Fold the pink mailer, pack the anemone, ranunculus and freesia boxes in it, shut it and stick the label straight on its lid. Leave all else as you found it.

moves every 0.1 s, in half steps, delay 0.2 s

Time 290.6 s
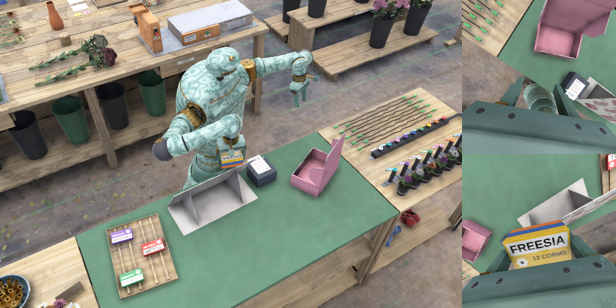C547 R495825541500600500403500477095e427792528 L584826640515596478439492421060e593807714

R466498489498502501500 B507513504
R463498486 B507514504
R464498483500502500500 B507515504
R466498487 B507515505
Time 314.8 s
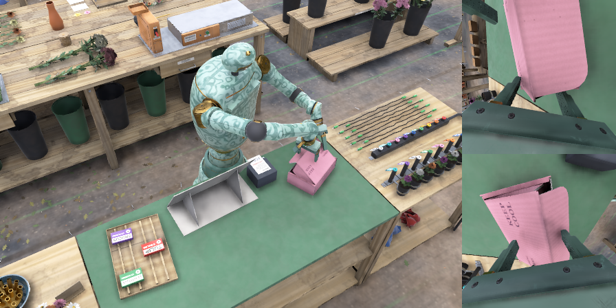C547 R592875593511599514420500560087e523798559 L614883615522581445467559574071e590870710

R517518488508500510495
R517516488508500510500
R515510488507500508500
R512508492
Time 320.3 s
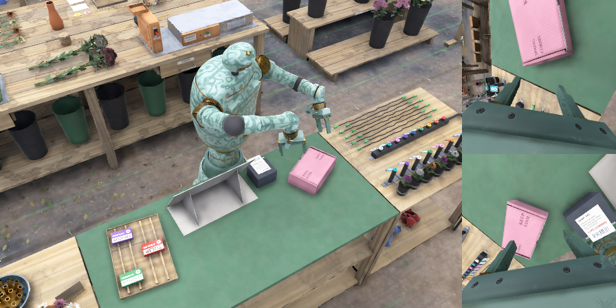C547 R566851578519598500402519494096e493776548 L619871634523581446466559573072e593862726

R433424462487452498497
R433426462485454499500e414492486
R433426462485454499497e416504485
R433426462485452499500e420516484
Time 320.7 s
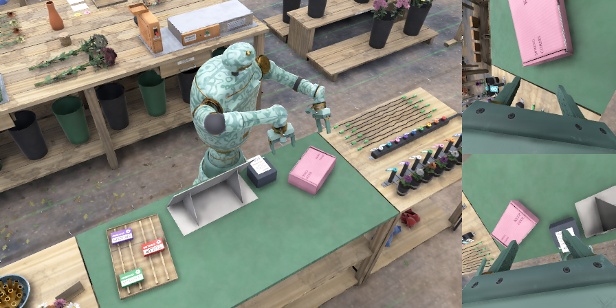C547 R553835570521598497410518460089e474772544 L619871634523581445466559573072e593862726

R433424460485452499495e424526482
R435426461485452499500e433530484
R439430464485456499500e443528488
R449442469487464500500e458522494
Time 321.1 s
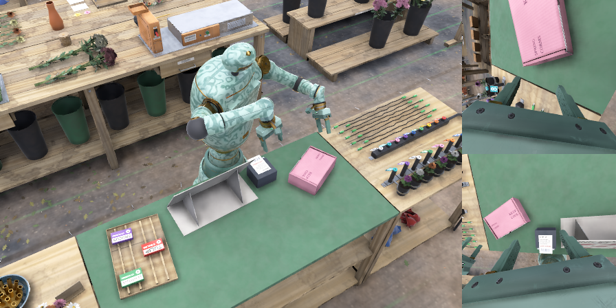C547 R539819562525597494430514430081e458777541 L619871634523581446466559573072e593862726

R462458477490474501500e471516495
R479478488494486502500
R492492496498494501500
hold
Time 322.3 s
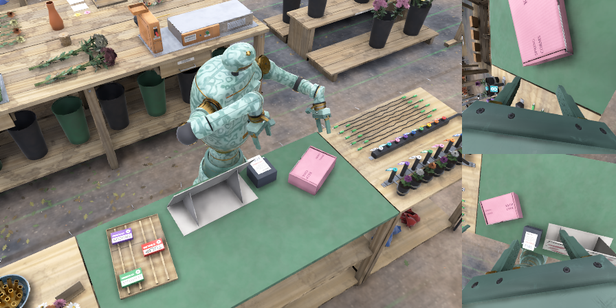C547 R531810557526596493446508416081e451781540 L619871634523581446466559573072e593862726

B496501501
B486504504
B471508507
B457511510
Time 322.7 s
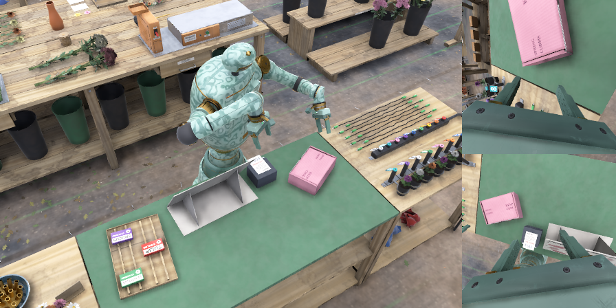C547 R530811558526596493446509416081e450781541 L619872635523581446466559573072e592862728

B448514513
B444515514
B448514513
B456511511
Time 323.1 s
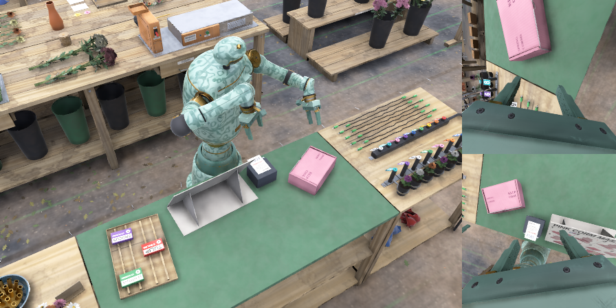C547 R520810577526596494449508414081e441781556 L605871657525581447463559572072e576862748

B469508508
B483505504
hold
hold
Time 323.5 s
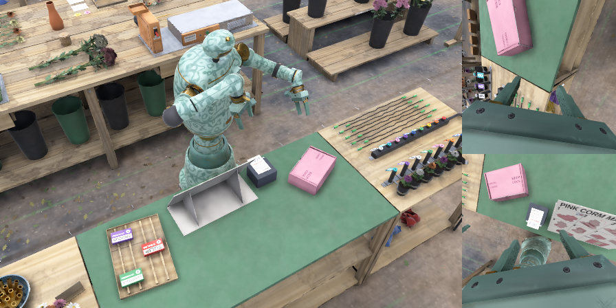C547 R512810589527596494451508413081e434781566 L595871671527580447462560571072e564862761

hold
R496498501
hold
hold
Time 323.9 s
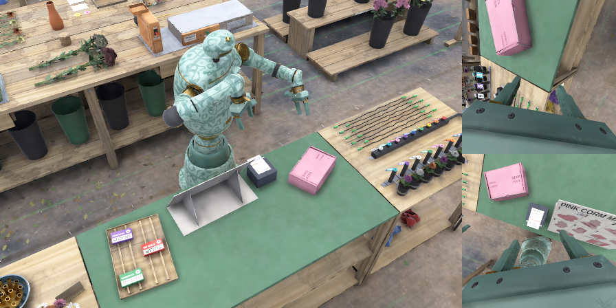C547 R512810589526596495451508413081e434781566 L596871670527581447462559571072e564862761

hold
hold
hold
L479496482
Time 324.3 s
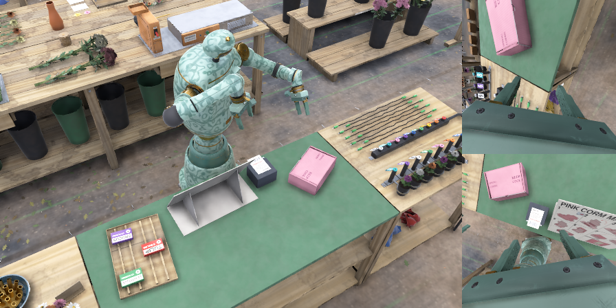C547 R512810589526596495451508413081e434781566 L596872671527581447462559571072e564862761

L455494463497500499494
L434492445497500497500
L422490434497498497491e503518435
L418488429495498498500e500520422
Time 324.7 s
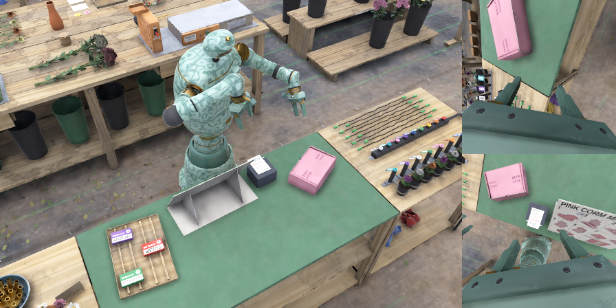C547 R512810589526596494451508413081e434781566 L588871664528580446462560570066e565863756

L415490428495500498497e497518418
L415490428497500497500e493514415
L416488430497500497496e489510410
L416488430495500498500e482508409
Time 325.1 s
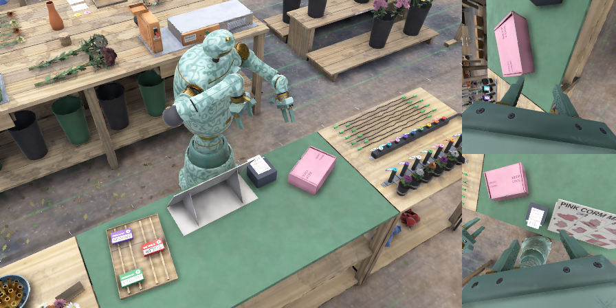C547 R513810589526596494451508413081e434781566 L571869649530577444463563568059e565867739

L416490430495500498496e477508406
L418490429495500498500e471504406
L418490429495500498496e463500407
L418490429495498498500
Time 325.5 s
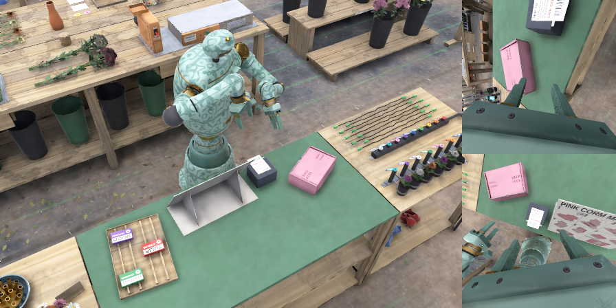C547 R512810589526596494451508413081e434781566 L553867634532575442464566566051e560868719

L416490430495498498494
L416488430
L416494432497500497500
L426518441495500498500
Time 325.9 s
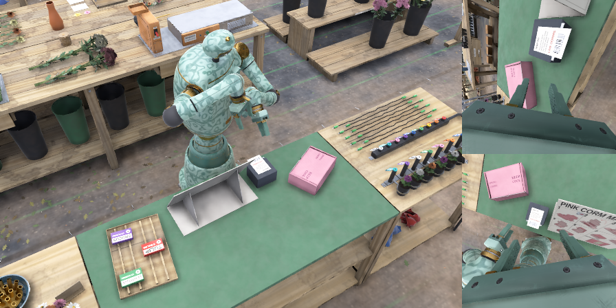C547 R512810589526596494451508413081e434781566 L536865618534573440464569563041e550867700

L443544452
L467556473
L488554491
L501534502
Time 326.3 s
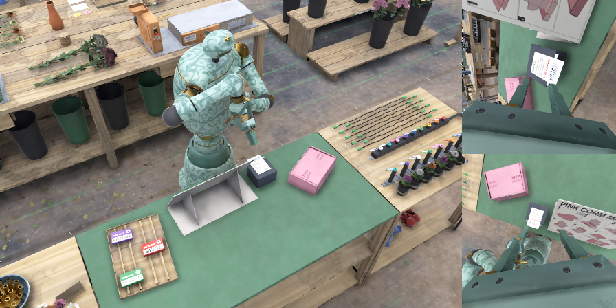C547 R512810588526596494451508413081e434781566 L523872608535571439465570562041e543866693

L501512504
hold
hold
hold
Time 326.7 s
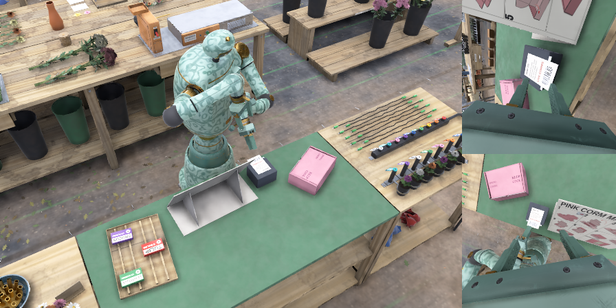C547 R512810589526596495451508413081e434781566 L523876608534571439465570562041e544868695

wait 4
L501522496
L503548490
L505558490
L503554490
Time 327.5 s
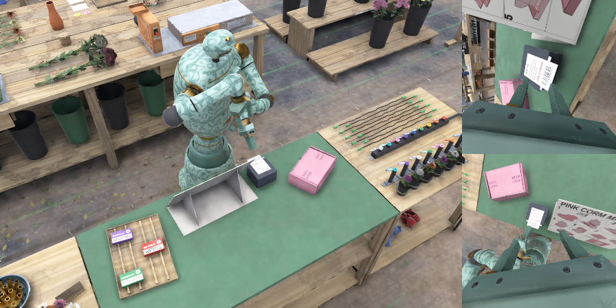C547 R512810589527596495451508413081e434781566 L524879608534571439465570562041e545868696

L505538485
L510520481
L512502479
L509492484
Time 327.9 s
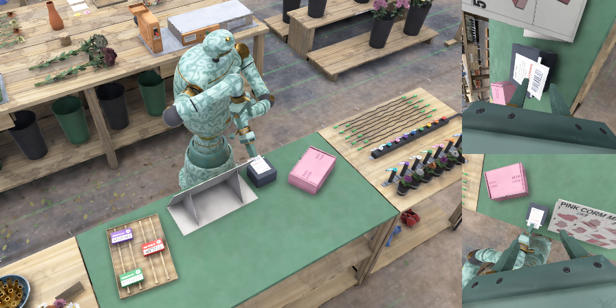C547 R512810589526596494451508413081e434781566 L525889605535571439465570562041e545868696

L504482492
L498478501
L499484503
hold
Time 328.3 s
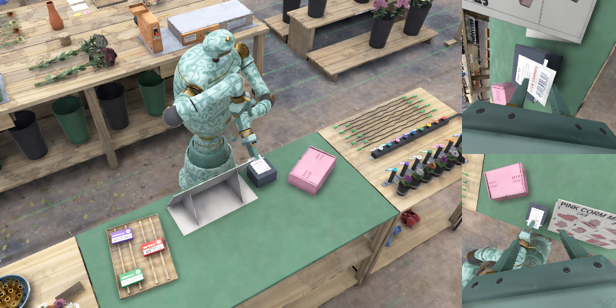C547 R512810589526596494451508413081e434781566 L527887602534571439465570562041e545867695

L501498502499498498500
L500498500499498498460
L498498501500500500500
hold
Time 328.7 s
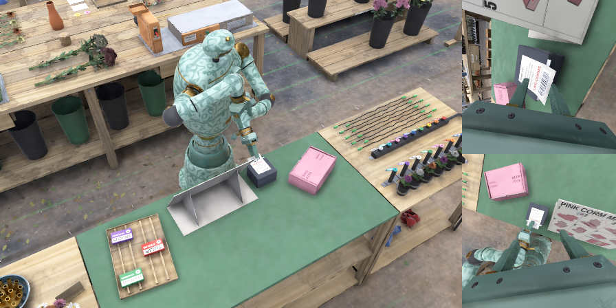C547 R512810589526596495451508413081e434781566 L527886602535571439465571561040e545867694

hold
L502498499
L504480494e506488492
L507462489e505480483
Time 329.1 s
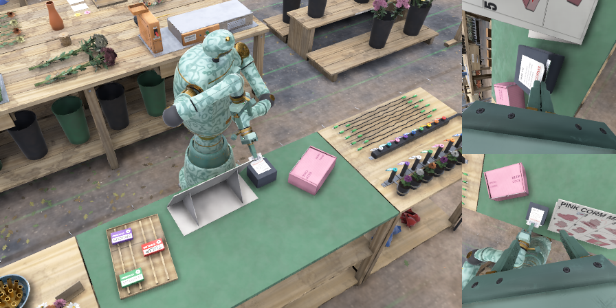C547 R512810589526596495451508413081e434781566 L526886602535571439465570562000e545867694

L512454481
L513454476
L514454474
L515456471
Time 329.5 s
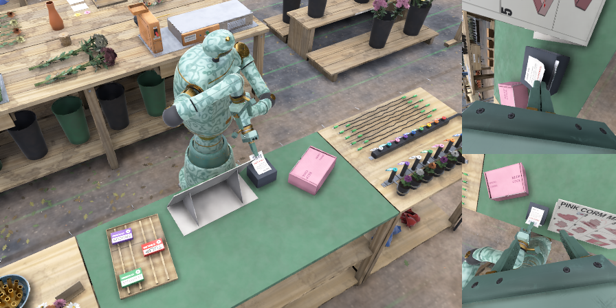C547 R512810588526596495451508413081e434781566 L528879599535571439465570562000e546862690

L514450474
L510444481
L506442487
L504448494
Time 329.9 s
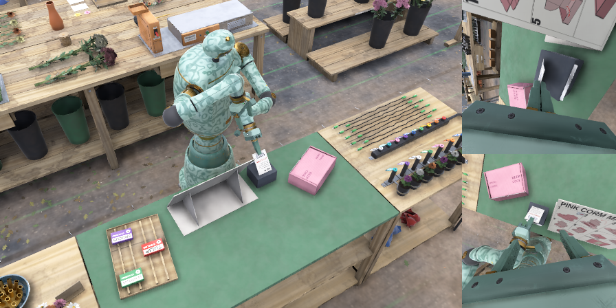C547 R512810588526596495451508413081e434781566 L531868594535571439465570562000e545856685

L501468497
L500488500
hold
hold
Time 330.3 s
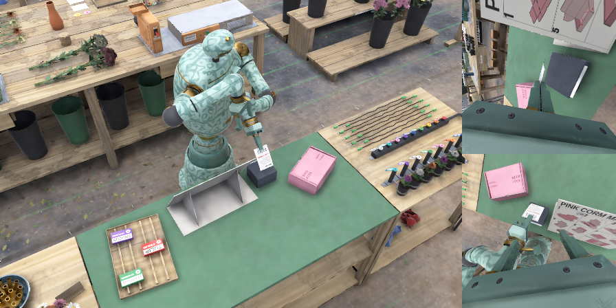C547 R512810589526596495451508413081e434781566 L532860592535571439465570562000e545853683

R517512488497502499500 L526502501500494500500
R539526471495504498507 L556504501500490500500
R559540458492504496500 L584506502500484500500
R569548450492504494504 L599506505500482500500
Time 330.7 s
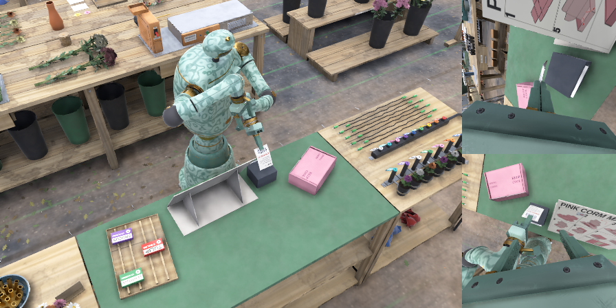C547 R515812587527596493450508413085e436781566 L535860593536571440463570561000e547852684

R572552447489506493500 L606506505500480500500
R574552446489506493505 L606506505499480498500
R575552448489506493500 L606506505499480498500
R576554450489506493504 L606506505498480501500
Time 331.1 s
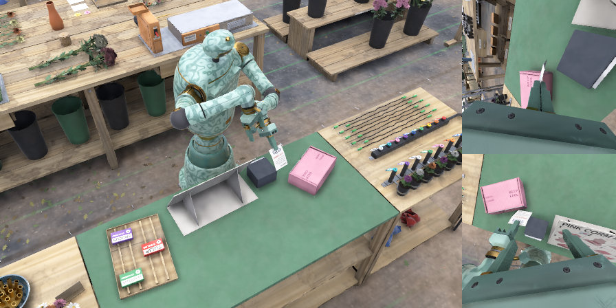C547 R529822576530594486448504415097e446784564 L556862593544571445456570556000e553850687

R576558456491506493500 L606508505498480501500
R576560463493506492500 L606506505499480498500
R577564473495504491500 L604506506500480500500
R578568481499502490504 L599504505500480500500
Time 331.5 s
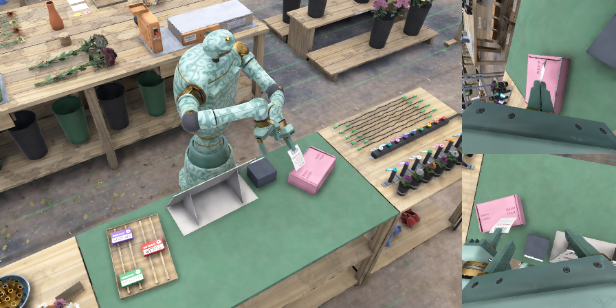C547 R545834566532592479444501417101e458788564 L579863594552571452448571548000e557846689

R577572490500500489500 L582504505500484500500
R574572493500500489506 L556502503499488498500
R573572497500500489500 L528500501
R576574499500500489500 L509500501
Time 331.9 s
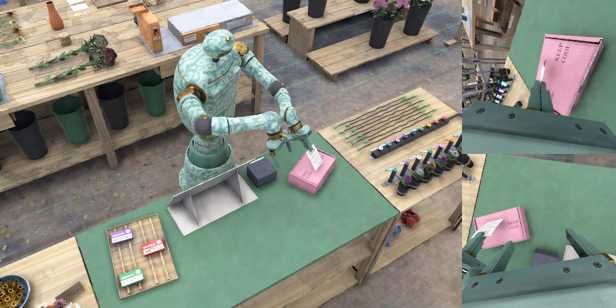C547 R562849562538590478443504418110e471797565 L598865595557571459442570541000e558841688

R576572499500500489500
R571570498500500489500
R559556498
R542540498500500494500
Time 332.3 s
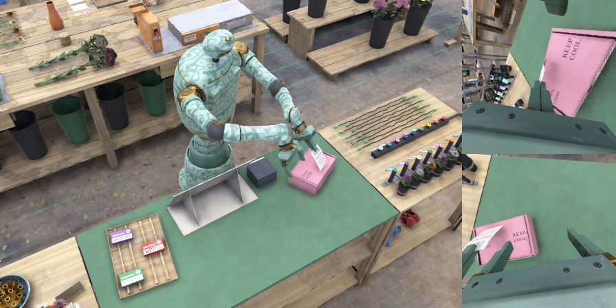C547 R577865562543588479443508418110e483807569 L601865595558571460442571540000e558840687

R523520500
hold
hold
L498498501
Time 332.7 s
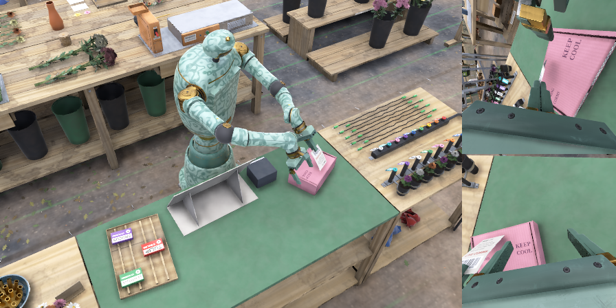C547 R585872561546586479444510418110e488812572 L601865595558571460442571540000e558840687

hold
hold
hold
L497498499
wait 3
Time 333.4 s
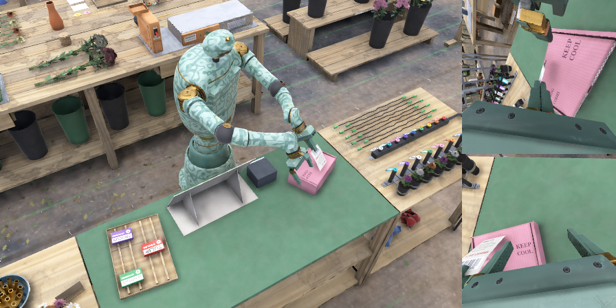C547 R585872561546586479444510418110e488812571 L600865595558571460442571540000e558840687

L500514500
L499528498
L496534499e499508503
L491532503
L484530510
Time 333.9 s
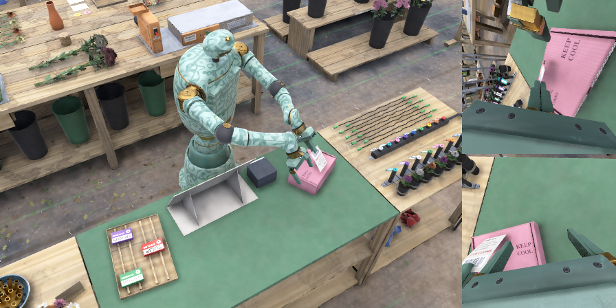C547 R585872561546586479444510418110e488812571 L600869594558571460442571540000e558842687

L481530513
L481528513
L482528510
L484532510
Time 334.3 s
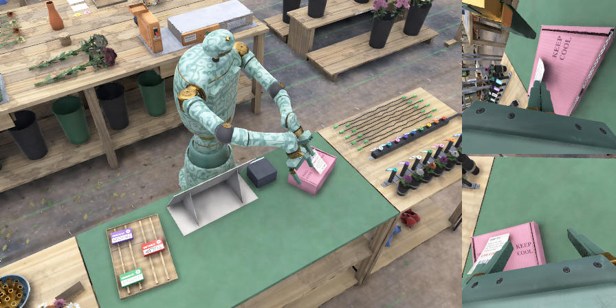C547 R585872561546586479444510418110e488812572 L597875596558571460442571540000e558846690

L488532508
L490534508
R501500502 L491530505
R514510510 L495520504
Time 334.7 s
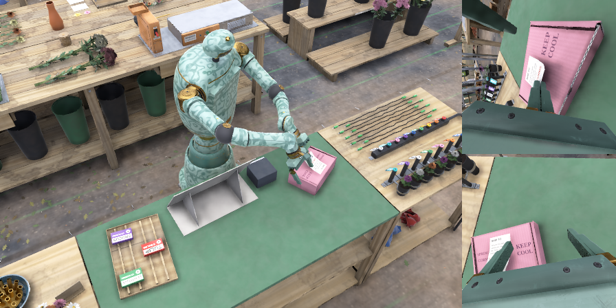C547 R585872561546586479444510418110e488812572 L595882598558571460442571540000e557851692

R532524518
R550538527
R558546531
R551552531
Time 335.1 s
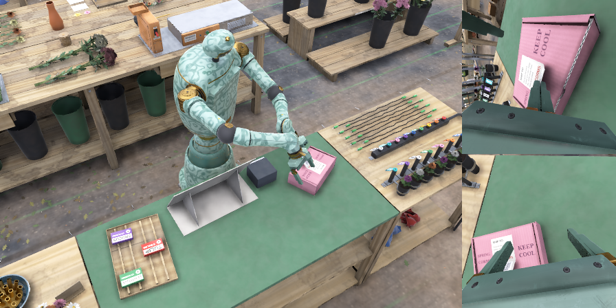C547 R590876564546586479444510418110e495816577 L594886598558571460442571540000e556852693

R539552526
R522544515 L498498501
R509532507
R501526502
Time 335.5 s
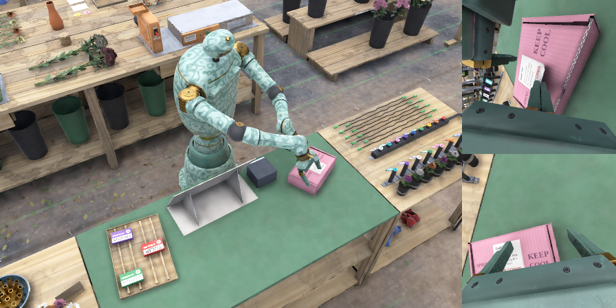C547 R599887570546586479444510418110e504824587 L594886598558571460442571540000e556852693

R499520503 L498498501500500500516
R498514501
hold
hold
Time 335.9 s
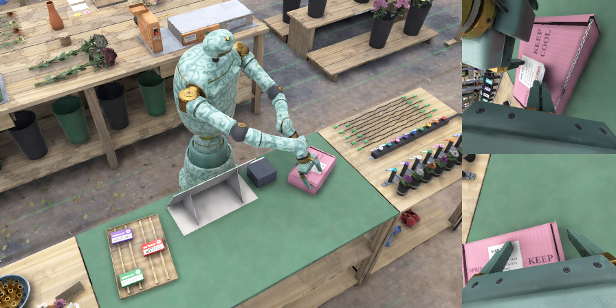C547 R600891570547586479444511418110e504826588 L594885598558571460442571540016e556852693

hold
hold
hold
hold
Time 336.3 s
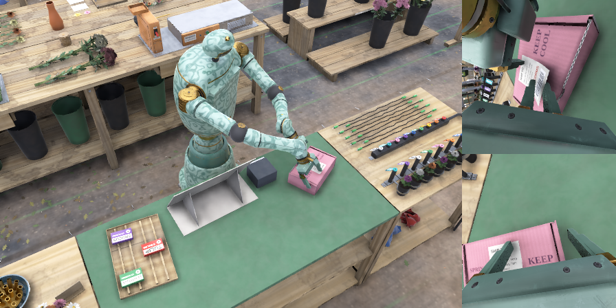C547 R600891570548586480444512418110e504826587 L594885598558571460442571540016e556852693

L504500499
hold
hold
hold
